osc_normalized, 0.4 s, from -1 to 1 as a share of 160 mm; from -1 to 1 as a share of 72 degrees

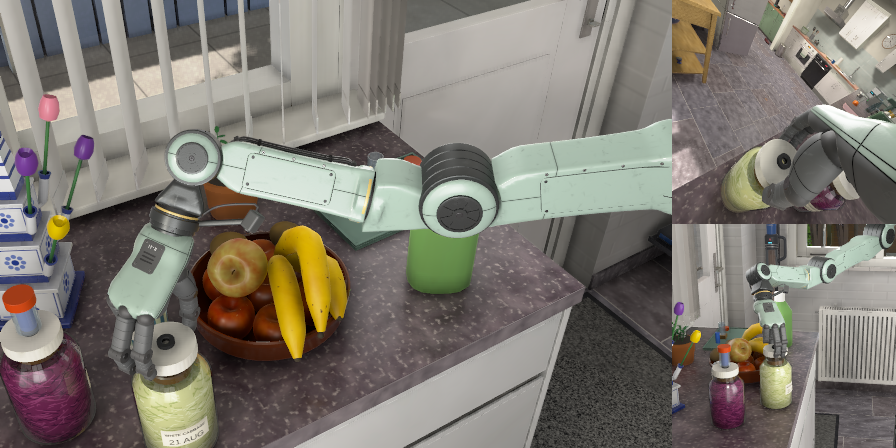R 380 728 209, 0 0 -100, -52 85 0, 73, tips 20 8 149, 31 100 150, 8 99 150, -13 51 68. Base. Camera -345 861 993, 68 -37 -63, -46 -89 2

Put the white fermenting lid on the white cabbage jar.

[0.000, 0.000, -0.066, 0.001, 0.000, -0.063, 0.00, 0.000, 0.000, 0.000, 0.000, 0.000, 0.000, 0.000, 0.000, 0.000, 0.000, 0.000, 0.000, 0.000, 0.000, 0.000]
